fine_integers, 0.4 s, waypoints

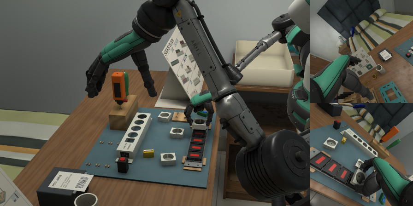R 389 -251 81, 1 0 -100, 100 -1 1, 44, tips 15 17 124, 23 76 125, 6 76 125, -10 42 56, -22 42 51. L 496 299 462, 1 -1 -100, -100 0 -1, 96, tips 15 12 123, 21 -106 124, 4 -106 125, -13 -107 122, -28 -104 102. Base. Camera 286 948 775, 20 -87 -45, -98 -20 -3
38888,-25111,8123,22238,22066,96,4402,1499,1663,12426,2338,7565,12537,566,7566,12537,-967,4226,5616,-2162,4156,5115,49622,29888,46214,22223,-22205,113,9600,1506,1198,12309,2107,-10568,12423,400,-10623,12529,-1252,-10687,12155,-2814,-10439,10221,0,0,0

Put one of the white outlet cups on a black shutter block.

38931,-25114,6592,22231,22070,86,2956,1732,4640,11719,2276,6025,12246,534,6124,12132,-983,4209,5615,-2110,4103,5143,49628,29899,46207,22223,-22205,113,9600,1506,1198,12309,2107,-10568,12422,400,-10623,12529,-1252,-10687,12155,-2814,-10439,10221,-1,6,1
